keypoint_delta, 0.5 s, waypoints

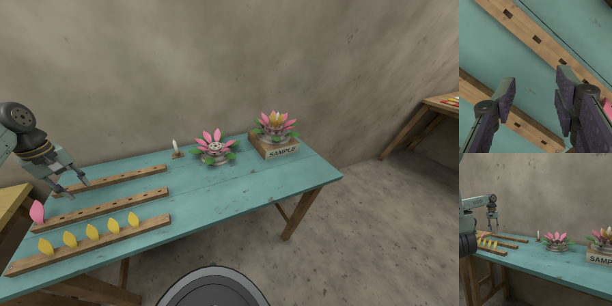R -499 409 304, 0 100 0, -49 0 -87, 40. Base. Camera 1349, 0 65 76, 100 0 0

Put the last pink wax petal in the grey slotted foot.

R475500491440501499563501502
